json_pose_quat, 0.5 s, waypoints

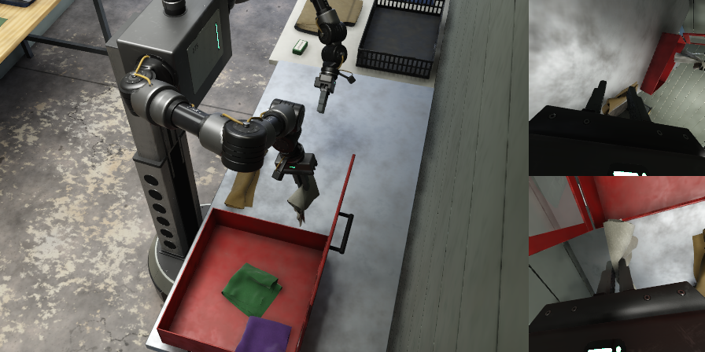R 506 -174 252, 27 1 -96, -96 -4 -27, 8. L 423 283 132, 3 -77 -64, 2 -64 77, 37. Base. Camera 798 -1168 1545, -25 59 -77, 93 36 -3
{"right": {"position": [0.506, -0.174, 0.252], "rotation": [0.099, -0.713, 0.687, -0.095], "gripper": 0.008}, "left": {"position": [0.423, 0.283, 0.132], "rotation": [0.422, 0.906, 0.016, 0.009], "gripper": 0.037}, "base": [0.000, 0.000, 0.000]}

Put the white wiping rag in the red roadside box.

{"right": {"position": [0.504, -0.289, 0.240], "rotation": [0.121, -0.709, 0.685, -0.116], "gripper": 0.006}, "left": {"position": [0.423, 0.283, 0.133]}}
